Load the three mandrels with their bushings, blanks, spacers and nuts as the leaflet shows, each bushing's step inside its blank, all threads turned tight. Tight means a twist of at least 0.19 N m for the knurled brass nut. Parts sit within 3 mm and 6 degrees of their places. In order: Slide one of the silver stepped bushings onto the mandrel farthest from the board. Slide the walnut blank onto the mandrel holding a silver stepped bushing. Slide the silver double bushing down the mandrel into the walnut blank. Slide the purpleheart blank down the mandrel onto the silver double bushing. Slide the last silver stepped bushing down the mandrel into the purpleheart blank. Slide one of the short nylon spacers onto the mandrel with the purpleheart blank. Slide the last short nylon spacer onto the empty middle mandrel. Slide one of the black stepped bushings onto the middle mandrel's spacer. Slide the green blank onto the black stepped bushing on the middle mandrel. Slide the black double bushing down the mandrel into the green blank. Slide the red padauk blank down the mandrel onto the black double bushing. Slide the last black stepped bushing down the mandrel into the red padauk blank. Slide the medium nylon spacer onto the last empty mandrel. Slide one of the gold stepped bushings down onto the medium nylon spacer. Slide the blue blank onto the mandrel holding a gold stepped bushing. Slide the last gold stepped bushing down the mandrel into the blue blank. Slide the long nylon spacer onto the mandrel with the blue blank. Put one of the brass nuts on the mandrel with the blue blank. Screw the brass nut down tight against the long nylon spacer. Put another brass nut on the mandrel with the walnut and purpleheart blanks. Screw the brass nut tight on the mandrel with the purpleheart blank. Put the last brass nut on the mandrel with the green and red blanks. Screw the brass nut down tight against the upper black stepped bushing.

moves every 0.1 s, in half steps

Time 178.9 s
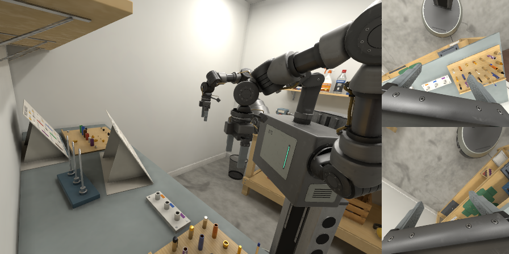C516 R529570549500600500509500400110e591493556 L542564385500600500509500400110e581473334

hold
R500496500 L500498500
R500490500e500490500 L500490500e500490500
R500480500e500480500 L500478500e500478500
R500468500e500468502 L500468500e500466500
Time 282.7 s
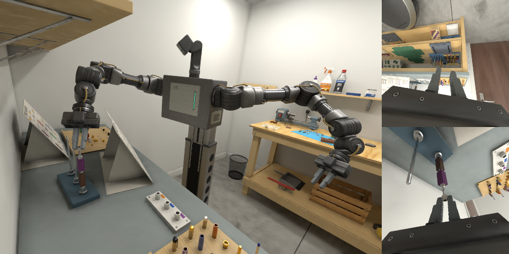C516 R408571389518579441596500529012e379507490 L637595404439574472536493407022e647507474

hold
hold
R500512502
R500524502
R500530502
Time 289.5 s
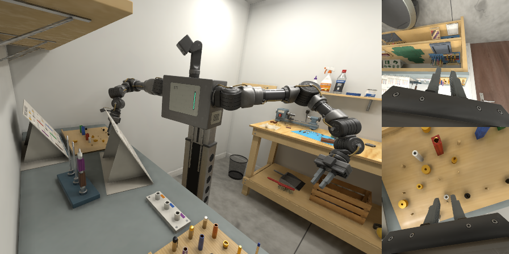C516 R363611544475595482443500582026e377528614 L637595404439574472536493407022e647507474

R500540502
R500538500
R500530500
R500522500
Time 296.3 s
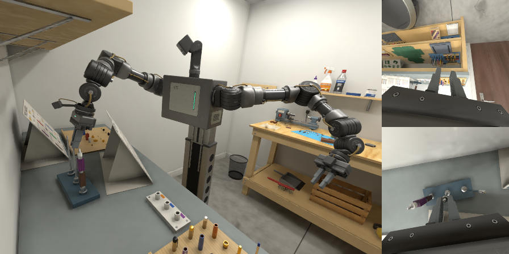C516 R393579405479595478427500569012e395496478 L637595404439574472536493407022e647507474

R500602500
R500604500
R502602500
R500594500
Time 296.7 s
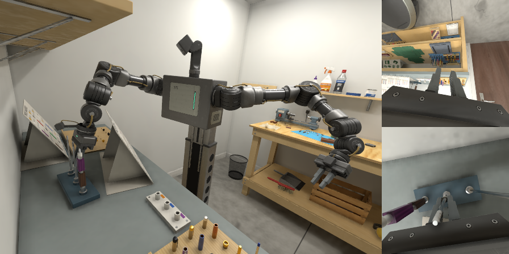C516 R393596406479595478427500569012e394509476 L637595404439574472536493407022e647507474

R500572500e504544491
R500546500
R500522500
hold
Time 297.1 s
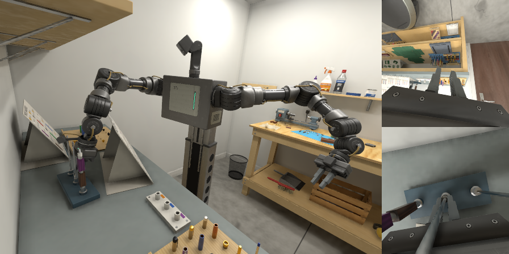C516 R393609405479595478427500569012e395516474 L637595404439574472536493407022e647507474

hold
hold
R500500500500500500510
hold
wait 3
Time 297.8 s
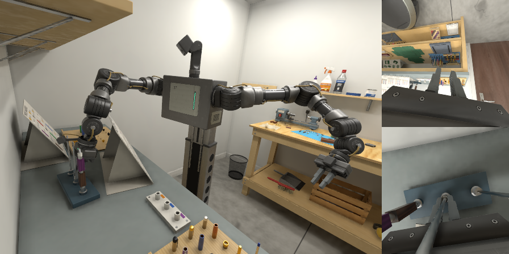C516 R394609405479595477427500569019e395516474 L637595404439574472536493407022e647507474

hold
R500488500
R500470500
R500454500
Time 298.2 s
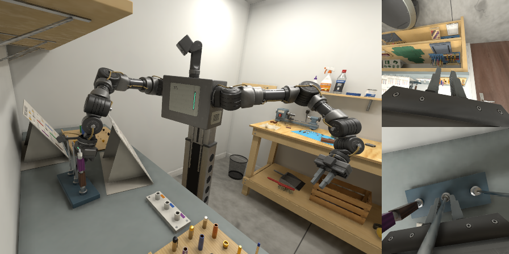C516 R394607405479595477427500569022e395514475 L637595404439574472536493407022e647507474

R500448502
R500446502
R500444502
R500444500
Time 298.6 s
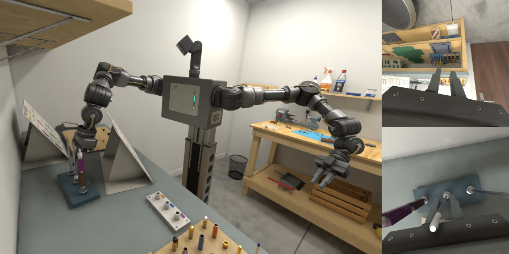C516 R394598405479595477427500569022e394508476 L637595404439574472536493407022e647507474

R500444500
R500444500
R500444502
R500444500
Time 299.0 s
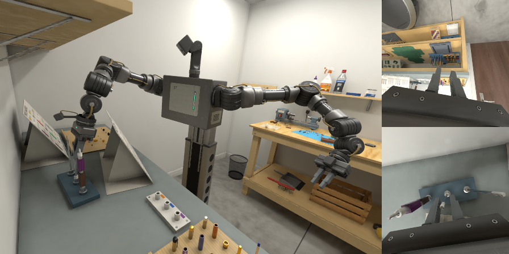C516 R394586405479595477427500569022e394501477 L637595404439574472536493407022e647507474

R500444500
R500446500
R500446502
R500444502
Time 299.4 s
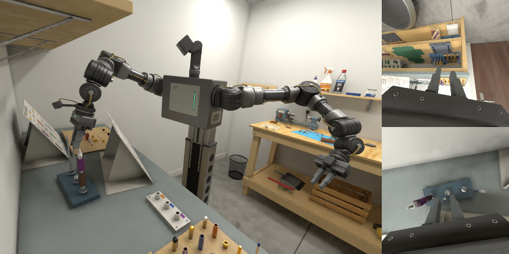C516 R394575405479595477427500569022e396494479 L637595404439574472536493407022e647507474

R499444504
R490454518500500500505e496462520
R476466544
R457480570498502500500
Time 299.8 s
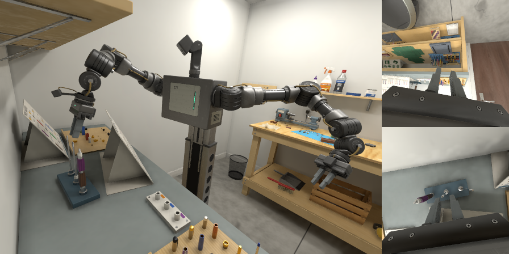C516 R392566409479595477427500569023e394487483 L637596404439574472536493407022e647507474

R443494590496502501500
R432502599494504501500
R428506603494504501500
R428506601492504500500
